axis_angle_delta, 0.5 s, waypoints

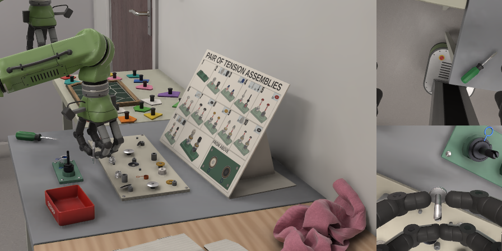R 460 -202 54, 4 1 -100, -50 86 -1, 12, tips 19 -15 131, 18 14 131, -18 6 129, -18 -6 130. L 369 198 201, -1 0 -100, 20 -98 0, 126, tips 18 74 147, 18 -74 147, -18 -74 147, -18 74 147. Base. Camera 261 -1535 587, 28 90 -32, 96 -29 2

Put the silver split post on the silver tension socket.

right position: -4.6 5.1 0.0; rotation: 0.02 0.01 1.00 37.2; gripper: 0.0; thumb: 0.0 0.7 -0.4; index: 0.0 -0.9 -0.5; middle: 0.0 -0.6 -0.3; ring: 0.0 0.6 -0.3
base: 0.0 0.0 0.0
